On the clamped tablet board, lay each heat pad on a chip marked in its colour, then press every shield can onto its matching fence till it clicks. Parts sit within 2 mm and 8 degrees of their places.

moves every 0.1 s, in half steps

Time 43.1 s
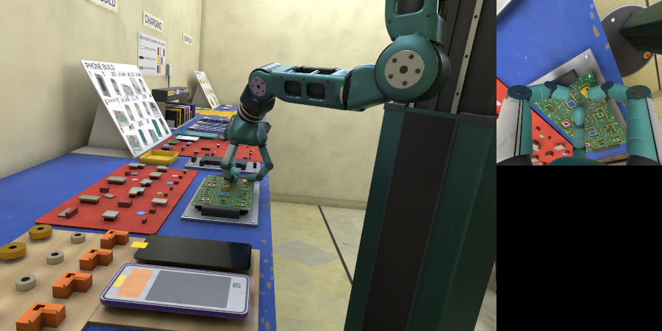C515 R499561439496600500547502412030t500477636i520511636m480512637e560494383

hold
R500502500
hold
R497500500
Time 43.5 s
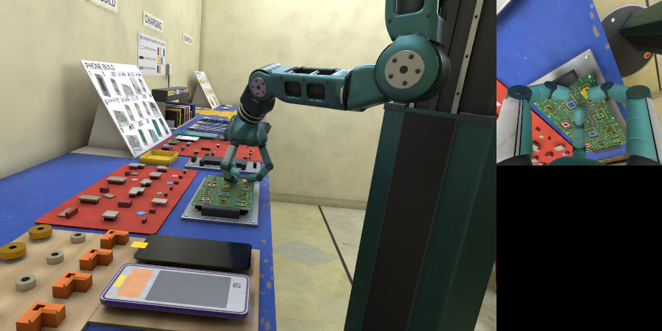C515 R499561439496600500547502412030t500477636i520511636m480512637e560494383

Ri501501501
hold
hold
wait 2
R503498500
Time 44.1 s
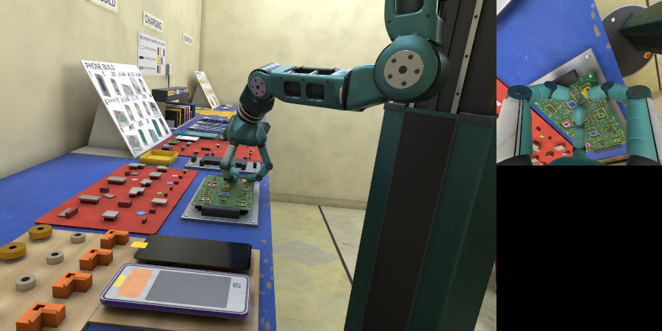C515 R498561439496600500547502412030t500477636i520511636m480512637e560495383

R503494500i501501501
R504492501
R513492502501500496500
R523496502501500491500i500500499
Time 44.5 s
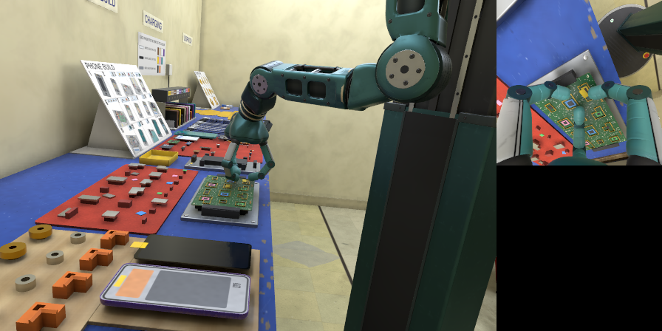C515 R500559439497600500547501412031t500477636i521512637m480512637e561494382

R517498500
hold
R500500500
hold
R496500502
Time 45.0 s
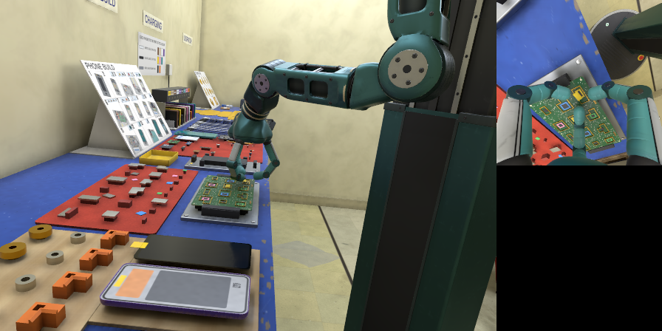C515 R502559439500600500547500412030t500477636i521512636m480512637e561494382

R477498501499498512500
R458498500501498520500
R470502498500500514500
R488506499
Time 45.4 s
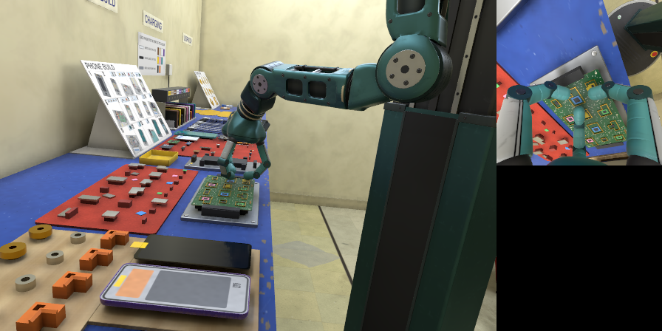C515 R496559439490600500547505412030t500477636i521512636m480512637e561494382

R500508500
R500506500
R500504500
R500504500
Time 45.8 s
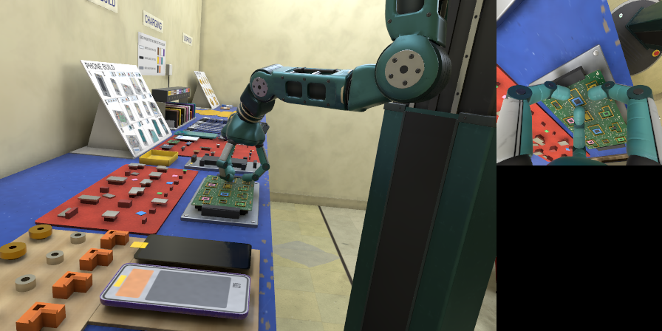C515 R496560439490600500547505412030t500477636i520512636m480512637e560494382

R502504501i500500501
R504502501
R506502502i500500502
R506502502
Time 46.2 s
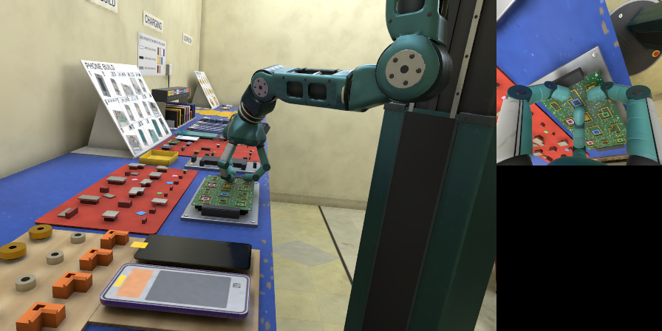C515 R496561440490600500547505412029t500477636i519511635m480512637e560494382

hold
Ri502501502
R500494500
R504490501i503502503
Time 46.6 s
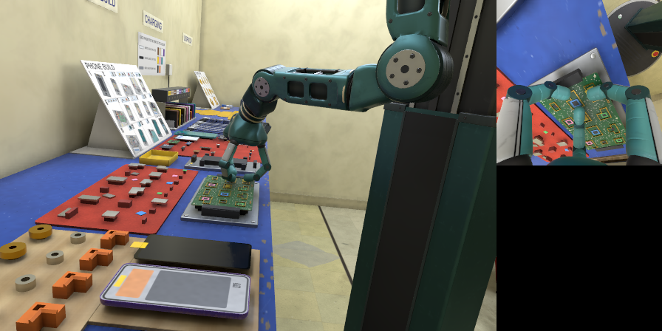C515 R497560440490600500547505412030t500477636i519511637m480512637e561494382

R520492499500500490500i502501501
R536498498499500480500i500500499
R526500498501500484500
hold
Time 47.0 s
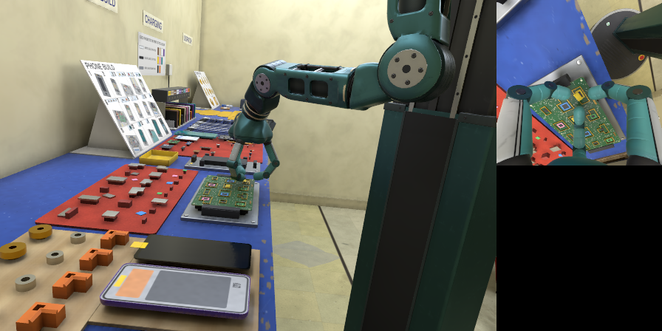C515 R503559439500600500547500412030t500477636i520512637m480512637e561494381

hold
hold
R476498500499500512500
R454498499499500522500
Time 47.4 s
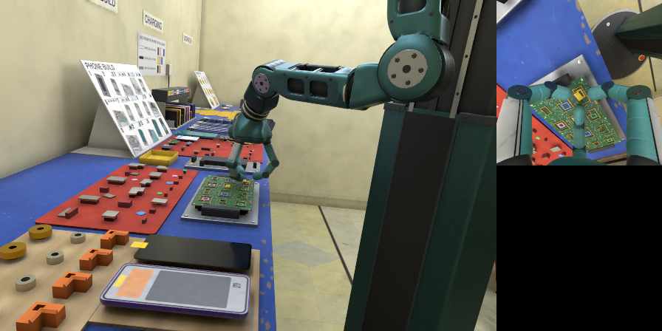C515 R500559440497600500547502412030t500477636i520512636m480512637e561494382

R467502499501500516500
R488506499501500506500
R500508500
R500506500
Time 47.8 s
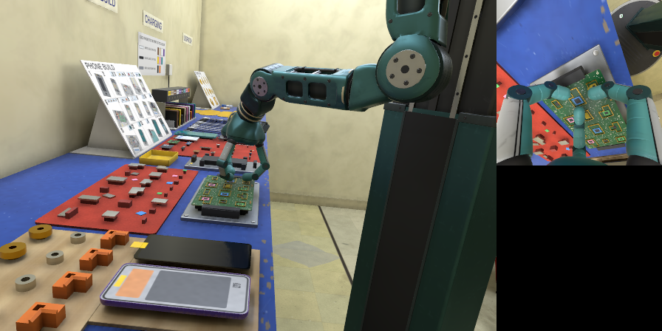C515 R496560440490599501547505412030t500477636i520512636m480512637e561494382

R501504498
R501504498
R503504500
R504502501
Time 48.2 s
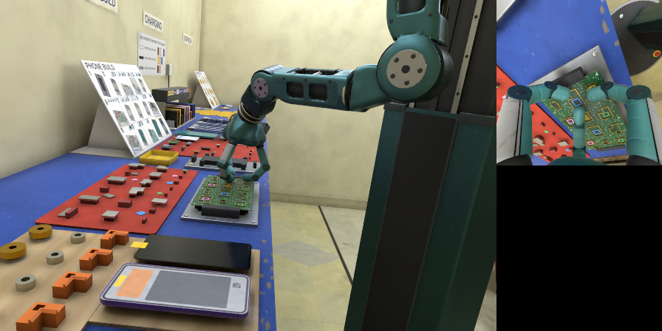C515 R496561439490599501547506412029t500477636i519511635m480512637e561494382

R506502502i501501502
R506502502
hold
R502500501i502501502
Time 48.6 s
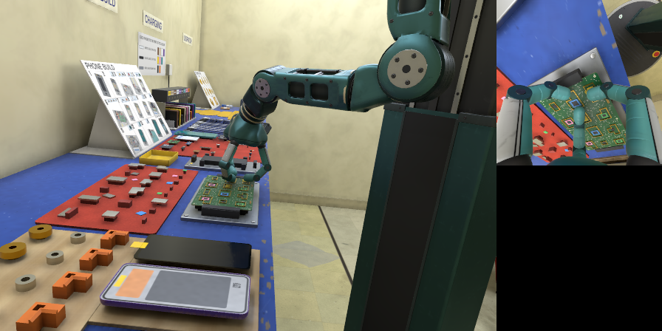C515 R497561440490599501547505412029t500477636i519511636m480512637e561494381

R500494500i503502502
R503490500498500499500i503502502
R520492499498500489500i501501500
R534496500499500480500i499500499
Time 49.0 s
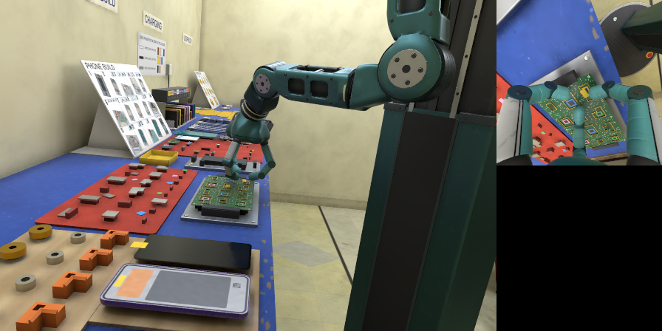C515 R500559440495600500547502412031t500477636i521512637m480512637e561494381

R526500498500500486500
R510500500
hold
hold
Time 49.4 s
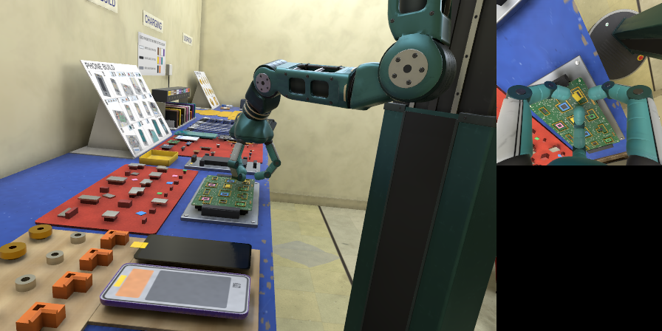C515 R503559439500600500547500412030t500477636i521512636m480512637e561494381

R499500502501514498500
R500500500501530498500
R501500498500548497500
R504502498500566497500
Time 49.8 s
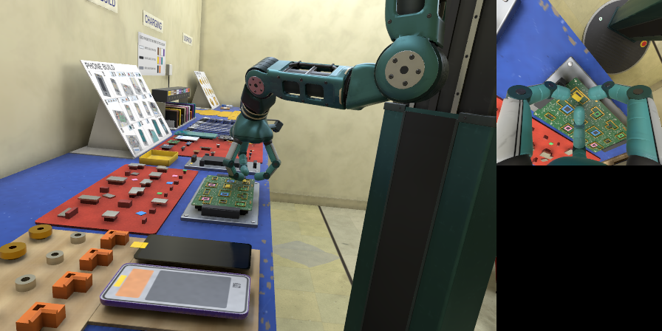C515 R503559439501600500521500402030t500477636i521512636m480512637e560495383

R503502500501574498500
R503500500501576498500
R503500500501574498500
R503500500501568498500
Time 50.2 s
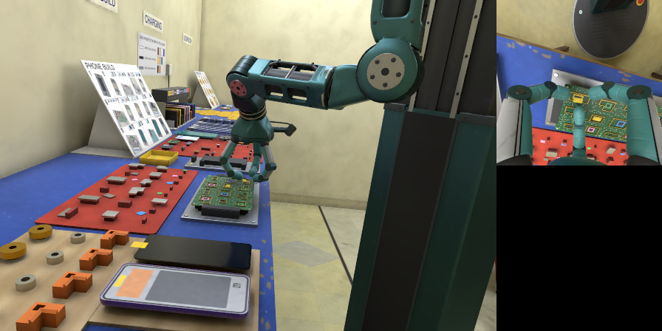C515 R504559439502600500465501406030t500477636i521512636m480512637e555495388

R501500498500550497500
R500500500500530497500
R500500500500514500500
R500500500500504500500
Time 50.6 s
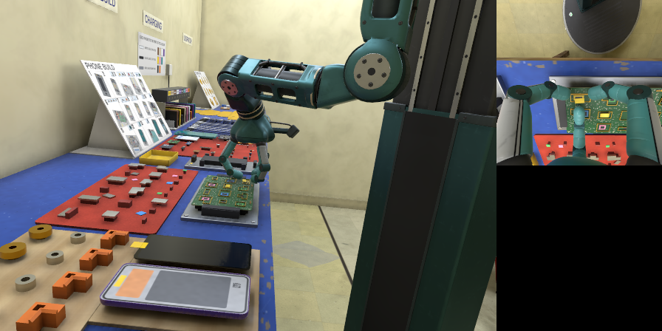C515 R504559439502600500447501415030t500477636i521512636m480512637e550496391

hold
R500500500
hold
R500504500
R498508499
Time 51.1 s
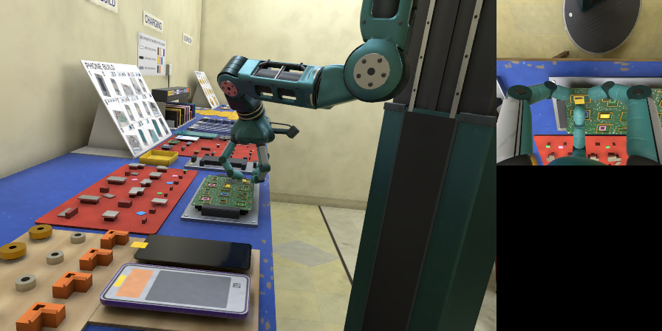C515 R504560439503600500447502415030t500477636i521512636m480512637e550496391

R498508499
R501504498
R503502500
R504500501
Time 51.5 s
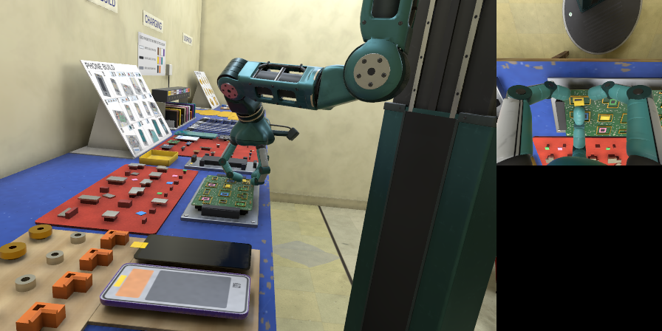C515 R504561439503600500447501415030t500477636i521512636m480512637e550496391

R506500502
R506500502
R504500501
R504502501
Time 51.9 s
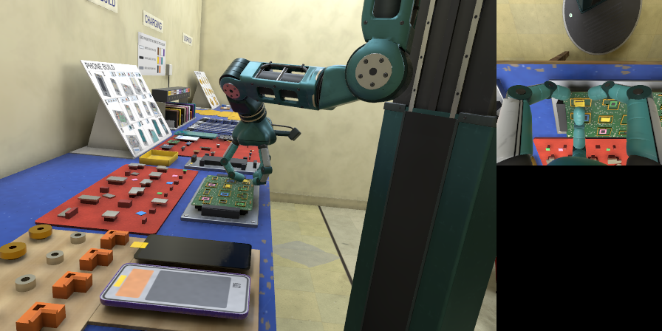C515 R505561439502600500447501415031t500477636i521512636m479512637e551496391

hold
R504502501m501499499
hold
Rm502499499
R502500501m503498499
R500498500
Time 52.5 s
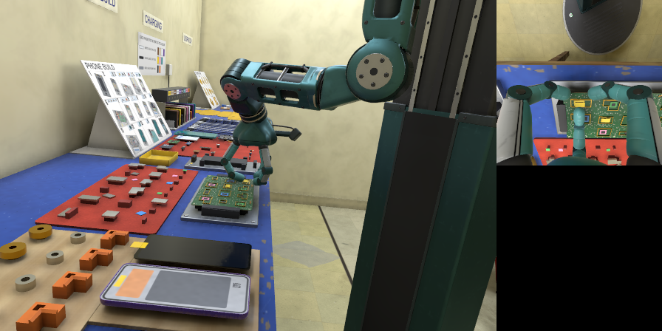C515 R506561439502600500447501415032t500477636i521512636m478513637e551496390

R500494500
R496490499m502499500
R487492501500500503500m500500501
R480496501499500504500
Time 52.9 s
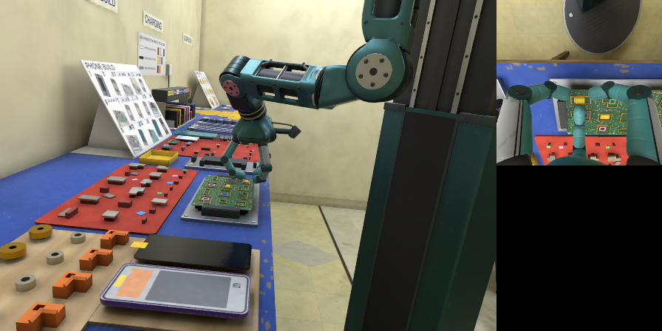C515 R505559439502600500447501415029t500477636i521512636m481511636e551496391

R486498500499500504500
Rm499500500
R500500500
hold
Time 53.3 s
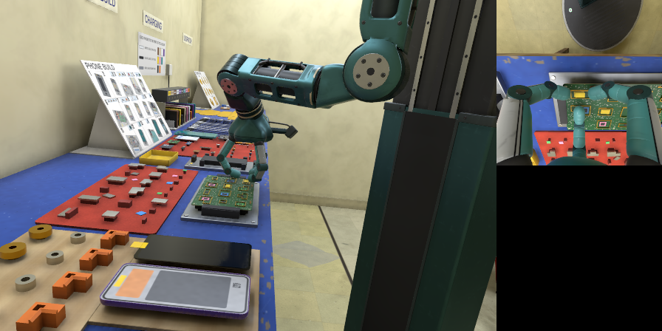C515 R503559439500600500447500415030t500477636i521512636m480511637e550496391

R498500496
R487500481491500506500
R477500467482500512500
R484502474487500508500
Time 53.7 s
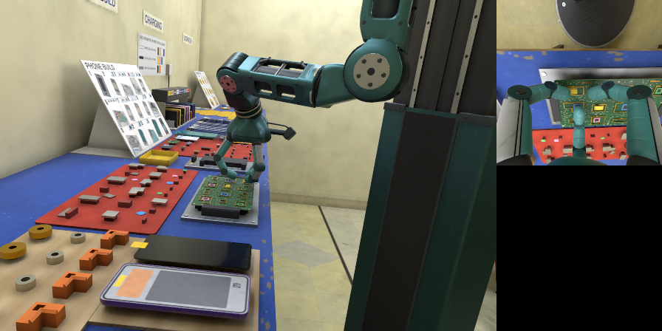C515 R500559435496600494447492415030t500477636i521512636m480512637e550496391

R495504489
R501506498
R500506500
R500506500
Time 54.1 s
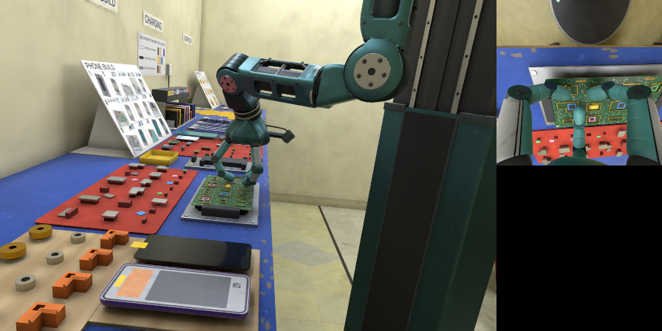C515 R499560434495600492447490416030t500477636i521512636m480512637e550496391

hold
R500502503
R502502504t500499501
hold
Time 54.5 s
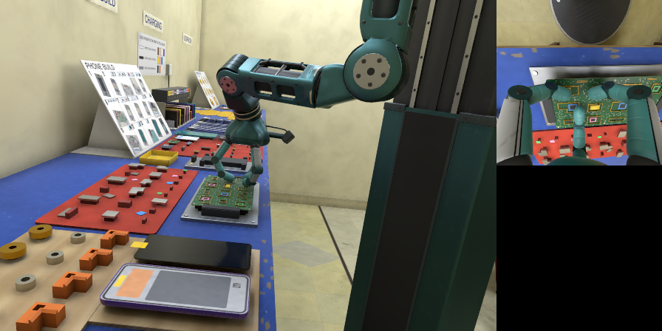C515 R499561434495600492447490415029t500478635i521512636m480512637e550496391

Rt500499502
R501496498
R503490502t500498502
R512492518509500494500
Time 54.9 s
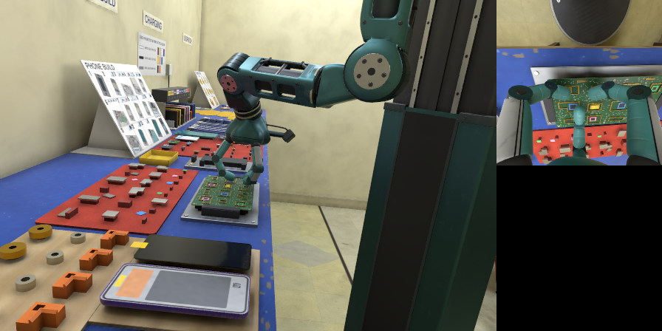C515 R500560435495600492447490415030t500477637i521512636m480512637e550496391

R519498533517500490500t500500499
R513500524513500492500
R506500509
hold
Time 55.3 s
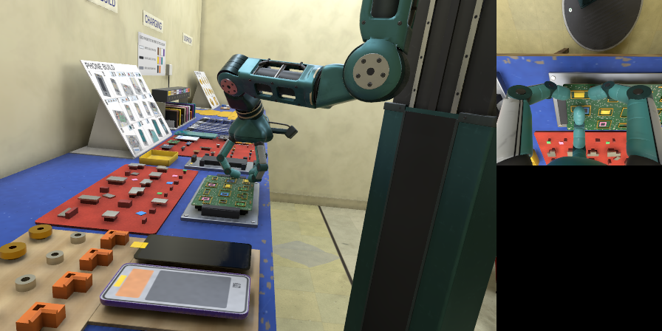C515 R503559439500600500447500415030t500477636i521512636m480512637e550496391

hold
R500494500
R498488499500502500500t500503500i498499500m503498500
R493488503500514500500t500505500i496498500m505497500
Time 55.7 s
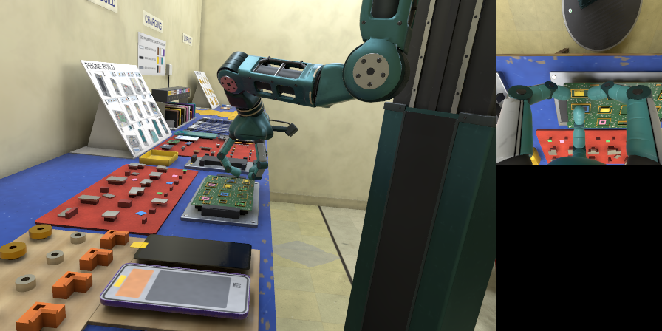C515 R503558439500600500445500416028t500478636i520511636m481511637e550496391

R487490508500532500500i496498500
R479492512500554500500t500504500i496498500m505497500
R470492515500568500500t500503500i496498500
R453496528503574507500t500499500i499500500m501499499
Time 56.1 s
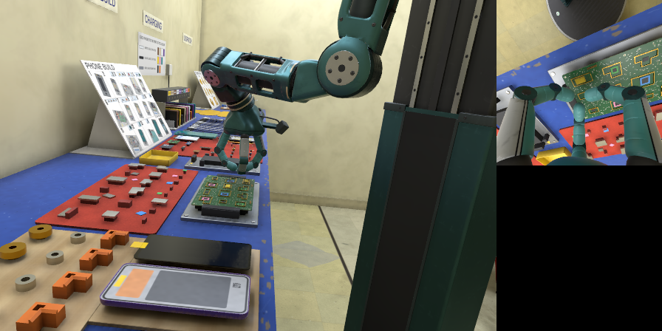C515 R497556443499600501416500446017t500483636i515509636m486508637e541495397

R441502542506572516500t500500499i498499499m502499498
R434506549507572522500t500501500i498499500m501500500
R431508549506572523500t500501499i498499499m502499499
R437506544503574524500t500501500m501499500
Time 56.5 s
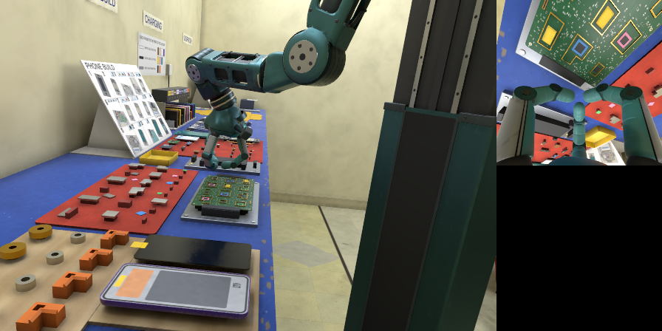C515 R482558453486598510401486498014t500483636i513508636m488507636e527492407

R449504538499576522500
R460504528496576519500
R469502520492574514500i499499500
R476500513489576509500
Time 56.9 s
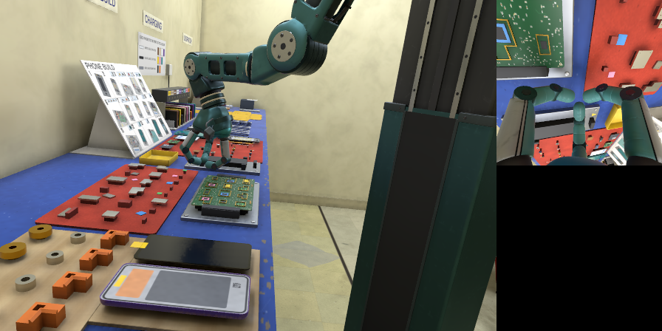C515 R474558459481597516419476553013t500484636i513507635m488507636e520487416

R483498507485576507500
R492496501483576503500t500501501i501500501m498501501
R498494496481574499500
R504492491479574495500
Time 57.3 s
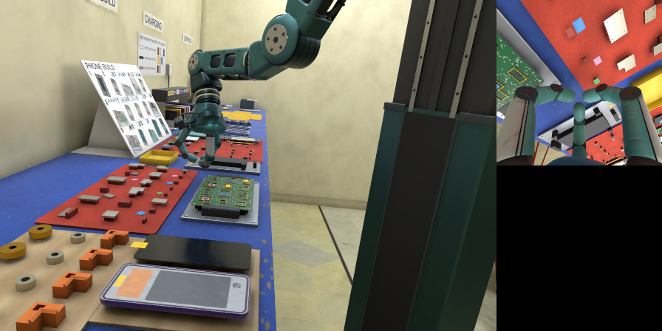C515 R472558458489599512461485591014t500484637i513507636m487508636e518484422

R508492486477574491500
R503492485478574490500
R500492490482574490500
R487494501489574495500
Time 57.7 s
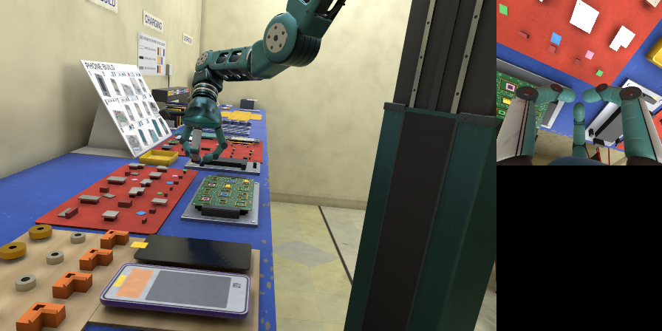C515 R472556456500600501516499599014t500484637i513508636m487508636e518483425

R478500511497576498500
R472506515500578500500
R472510515502576501500
R472518515502574501500
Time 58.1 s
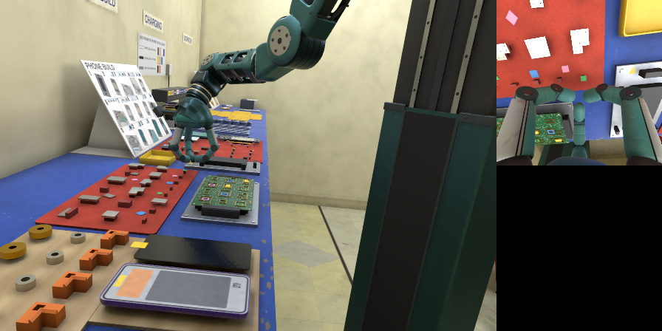C515 R466557459501600500568500574014t500484637i513508636m487508636e520484424

R474522513502568501500
R481520509502550501500
R489514505502530501500
R496508502502514501500
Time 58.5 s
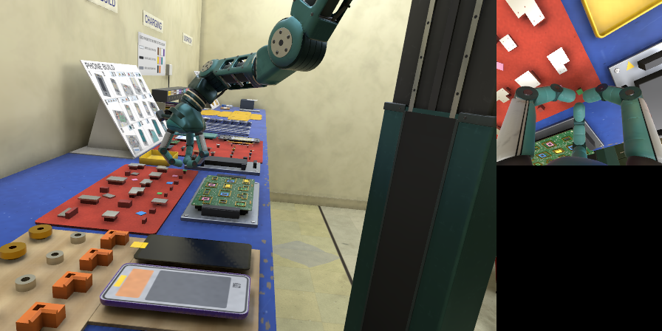C515 R463561461501600500588500547014t500484637i513508636m487508636e521485422

hold
hold
hold
R499510502
R499520502
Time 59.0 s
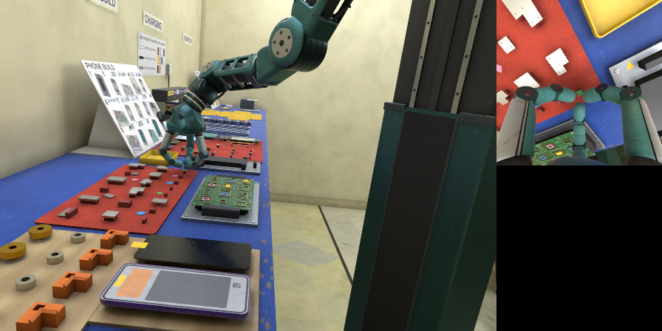C515 R463562461500600500588500547014t500484637i513508636m487508636e521485422

R499516502
R500508500
hold
hold
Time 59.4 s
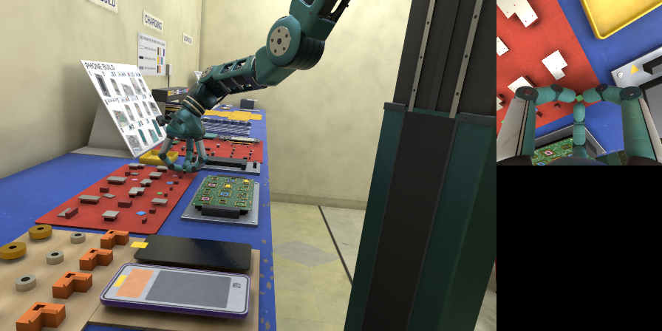C515 R462564461500600500588500547014t500484637i513508636m487508636e520485423

Rt500503500i498499500m502499500
Rt500505500i496498500m504498500
Rt500505500
Rt500505500i496498500m504497500
Rt500502500i498499500m502499500
